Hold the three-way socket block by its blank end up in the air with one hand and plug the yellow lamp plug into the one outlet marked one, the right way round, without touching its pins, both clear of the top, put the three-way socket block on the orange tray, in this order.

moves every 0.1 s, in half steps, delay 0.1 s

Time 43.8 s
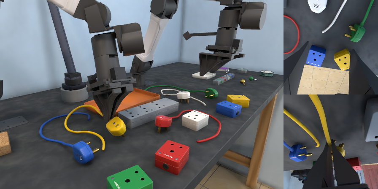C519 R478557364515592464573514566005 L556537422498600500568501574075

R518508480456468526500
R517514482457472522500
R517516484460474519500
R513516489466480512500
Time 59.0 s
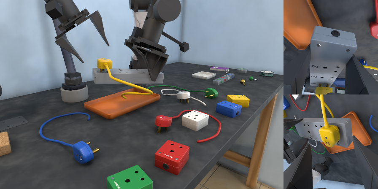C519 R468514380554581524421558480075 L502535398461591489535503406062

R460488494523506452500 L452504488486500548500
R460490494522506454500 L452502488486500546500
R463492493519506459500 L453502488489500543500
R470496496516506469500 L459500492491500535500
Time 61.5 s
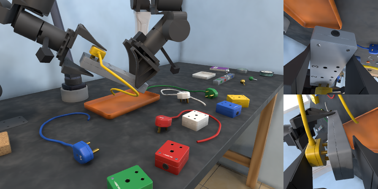C519 R471522384580549536449586495075 L492539397432572483534510406062

R498512500500502502460
R496514499501500502460 L490488491
R498512501501500502460
R498512501501500502460
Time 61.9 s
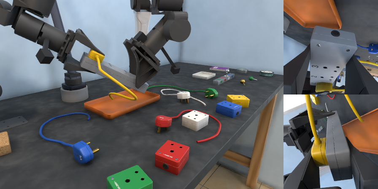C519 R471522384580548535450586495051 L492539397432572483534510406062

R498512500501500502460
hold
hold
hold
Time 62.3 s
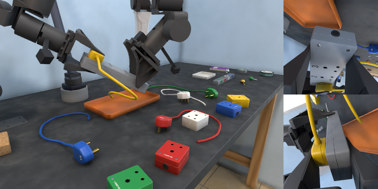C519 R471522384580548535450587496051 L492539397432572483534510406062

hold
hold
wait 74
R498512501501500504525
hold
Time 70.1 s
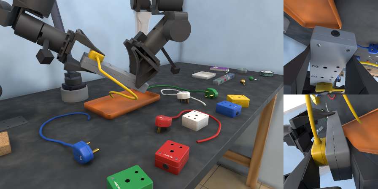C519 R471522384580548535450587496052 L492539397432572483534510406062

hold
R496510501
R488502497
R470486488500500500500
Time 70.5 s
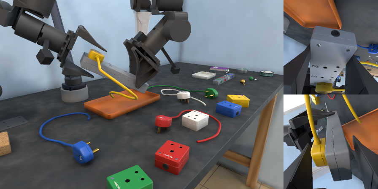C519 R471522383580549535449586496075 L492539397432572483534510406062

R450466477502502500500
R434450460504506501500
R439450449507514506500 L493490488495500505500
R462468447510524511500 L501496482495500497500
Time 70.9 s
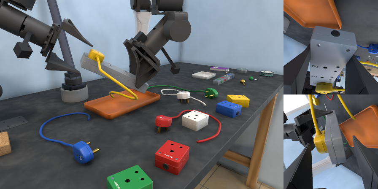C519 R460516377581550533448585500075 L492539397432572483534510406062

R487484447512532518500 L515504473496496484500
R497490446516534519500 L527514466499494473500
R504492445516536519500 L532520465500494467500
R504494445516536519500 L529526468501494465500
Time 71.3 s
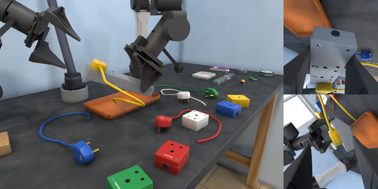C519 R459514367580556520440578519075 L497544394447583484538507408062

R501494447516534519500 L525526475501494465500
R498494444516536517500 L517524484499492465500
R495496445516536517500 L500522506500492469500
R493498449517536515500 L476516537499490479500
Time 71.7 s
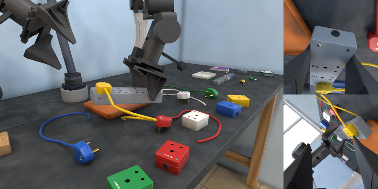C519 R459514357577564508439569539075 L502550393470594485543500410062

R490494450515536514500 L457500561494490490500
R491494448515536512500 L447486569490490499500
R491494448515536512500 L450484568489488503500
R490496452515534512500 L459490570491484504500
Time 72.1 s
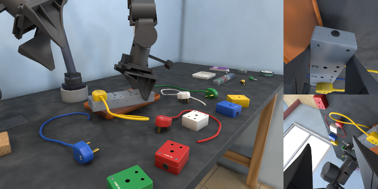C519 R458514347572569498445559559075 L495551407475596484549498413062

R490496460514528512500 L471494575493480502500
R491496469510522509500 L483496576495478503500
R495496478507516506500 L491494566495478503500
R497496489 L495494550495482503500
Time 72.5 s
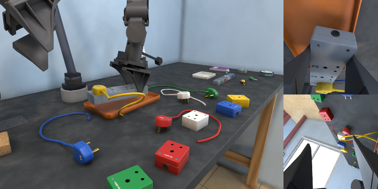C519 R457513342567574493451552570075 L492551422478595480561498421062

R498496493 L495494534495488503500
L494496517
hold
L494496500
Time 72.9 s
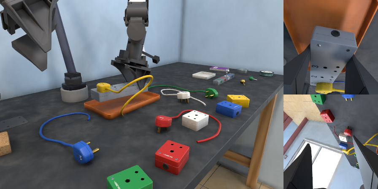C519 R457513341567574493451551571075 L492551426479595478565497424062

hold
hold
L499514504500496502500
L502534507501492502500
L502548507501492502500
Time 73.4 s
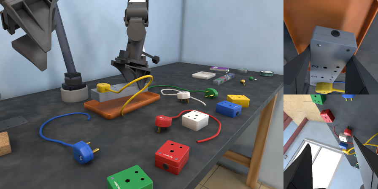C519 R457513341567574493451551571075 L492553427479595479566498425062

L502548500
L501534496
hold
hold
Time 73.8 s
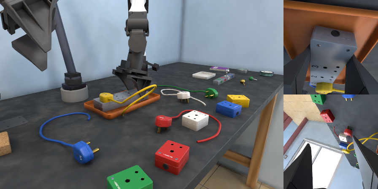C519 R457513341567574493451551571075 L493560428480596479568499427062

hold
hold
hold
hold
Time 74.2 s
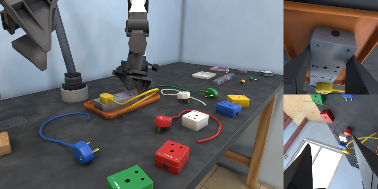C519 R457513341567574493451551571075 L493560428480596479568499427062

L500500500500500500500
hold
hold
hold
L500500500
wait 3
L500500500500500500513
hold
hold
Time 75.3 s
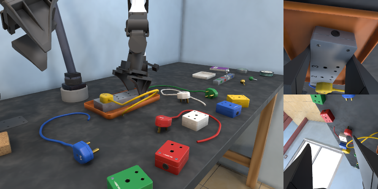C519 R457513341567574493451551571075 L493560428480596479568499427075

hold
L500496500
L501474496498498501500
L504444493495498503500
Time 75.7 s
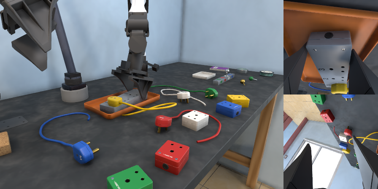C519 R457513341567574493451551571075 L493560429480596480568499427075

L514410487493500502500
L528392487493502502500
L544400491
L553422495
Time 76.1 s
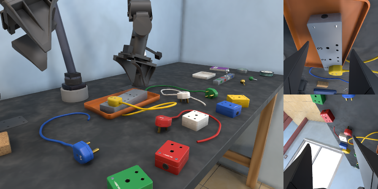C519 R457513341567574493451551571075 L498543426479595477568497427075

L549446496501502502500
L536462495
L522478495
hold
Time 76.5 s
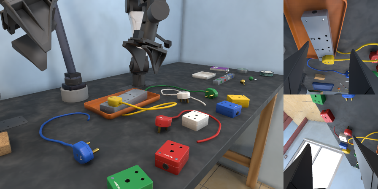C519 R457513341567574493451551571075 L505535426478595478567498426075

hold
hold
hold
hold
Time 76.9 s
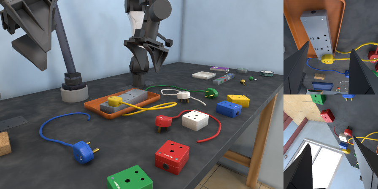C519 R457513341567574493451551571075 L505535426478595478567498426075

hold
hold
hold
hold
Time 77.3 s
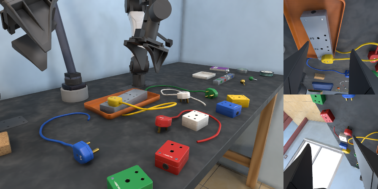C519 R457513341567574493451551571075 L505535426478595478567498426075

hold
hold
hold
hold
hold
L500496498
done
